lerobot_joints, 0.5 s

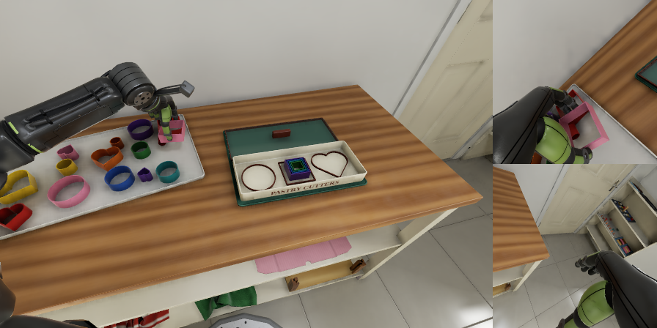R joints 79 104 -47 121 -98 90 -134, 329 -483 271, 1 0 -100, 87 -49 1, 96, tips 15 -12 123, 21 106 124, 4 106 125, -13 107 122, -28 104 102. L joints 73 56 -70 96 51 -74 56, 574 320 91, 0 0 -100, -96 -27 0, 61, tips 15 -9 124, 24 -85 125, 6 -85 125, -10 -40 59, -21 -40 54. Torso joints 349. Base. Head 10 48. Camera 98 13 516, 66 12 -75, 17 -98 0
{"right_j1.pos": 79.4, "right_j2.pos": 103.9, "right_j3.pos": -47.2, "right_j4.pos": 121.5, "right_j5.pos": -98.0, "right_j6.pos": 90.5, "right_j7.pos": -134.4, "right_grip.pos": 100, "right_thumb_x.pos": 14.9, "right_thumb_y.pos": -12.0, "right_thumb_z.pos": 123.1, "right_index_x.pos": 21.1, "right_index_y.pos": 105.6, "right_index_z.pos": 124.2, "right_middle_x.pos": 4.0, "right_middle_y.pos": 106.3, "right_middle_z.pos": 125.3, "right_ring_x.pos": -12.5, "right_ring_y.pos": 106.7, "right_ring_z.pos": 121.6, "right_little_x.pos": -28.1, "right_little_y.pos": 104.4, "right_little_z.pos": 102.2, "left_j1.pos": 72.7, "left_j2.pos": 55.9, "left_j3.pos": -70.1, "left_j4.pos": 96.3, "left_j5.pos": 50.6, "left_j6.pos": -74.4, "left_j7.pos": 56.2, "left_grip.pos": 64, "left_thumb_x.pos": 15.1, "left_thumb_y.pos": -8.7, "left_thumb_z.pos": 124.1, "left_index_x.pos": 24.0, "left_index_y.pos": -84.9, "left_index_z.pos": 125.3, "left_middle_x.pos": 6.2, "left_middle_y.pos": -85.0, "left_middle_z.pos": 125.0, "left_ring_x.pos": -9.7, "left_ring_y.pos": -40.5, "left_ring_z.pos": 59.0, "left_little_x.pos": -21.2, "left_little_y.pos": -40.1, "left_little_z.pos": 53.5, "t1.pos": 349.2, "forward.pos": 0.0, "left.pos": 0.0, "turn_left.pos": 0.0, "pan.pos": 9.9, "tilt.pos": 48.3}

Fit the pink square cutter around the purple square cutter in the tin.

{"right_j1.pos": 79.4, "right_j2.pos": 104.0, "right_j3.pos": -47.3, "right_j4.pos": 121.5, "right_j5.pos": -98.0, "right_j6.pos": 90.4, "right_j7.pos": -134.4, "right_grip.pos": 100, "right_thumb_x.pos": 14.9, "right_thumb_y.pos": -12.0, "right_thumb_z.pos": 123.1, "right_index_x.pos": 21.1, "right_index_y.pos": 105.6, "right_index_z.pos": 124.2, "right_middle_x.pos": 3.9, "right_middle_y.pos": 106.3, "right_middle_z.pos": 125.3, "right_ring_x.pos": -12.6, "right_ring_y.pos": 106.7, "right_ring_z.pos": 121.6, "right_little_x.pos": -28.2, "right_little_y.pos": 104.3, "right_little_z.pos": 102.2, "left_j1.pos": 75.8, "left_j2.pos": 56.0, "left_j3.pos": -70.0, "left_j4.pos": 96.4, "left_j5.pos": 52.9, "left_j6.pos": -76.8, "left_j7.pos": 55.0, "left_grip.pos": 49, "left_thumb_x.pos": 15.9, "left_thumb_y.pos": -22.0, "left_thumb_z.pos": 123.1, "left_index_x.pos": 23.5, "left_index_y.pos": -77.3, "left_index_z.pos": 125.1, "left_middle_x.pos": 6.0, "left_middle_y.pos": -77.3, "left_middle_z.pos": 123.9, "left_ring_x.pos": -10.2, "left_ring_y.pos": -41.9, "left_ring_z.pos": 56.3, "left_little_x.pos": -21.1, "left_little_y.pos": -41.0, "left_little_z.pos": 51.9, "t1.pos": 349.3, "forward.pos": 0.0, "left.pos": 0.0, "turn_left.pos": 0.0, "pan.pos": 9.9, "tilt.pos": 48.3}
